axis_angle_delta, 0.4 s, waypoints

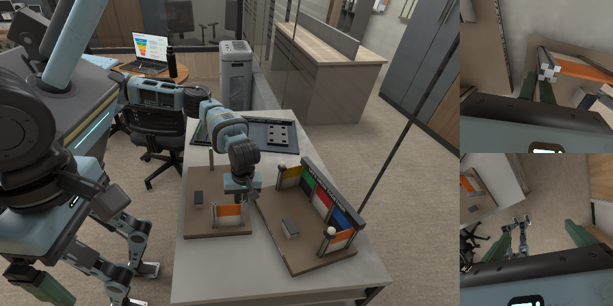R 378 -353 394, 0 1 -100, 0 -100 -1, 110. L 574 0 74, -1 -1 -100, -99 -17 1, 14. Base. Camera 577 -501 699, -6 77 -63, 100 9 1

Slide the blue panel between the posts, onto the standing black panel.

right position: 0.0 0.0 0.0
left position: 0.0 0.0 0.7; rotation: -0.97 -0.24 0.09 0.2; gripper: 2.0
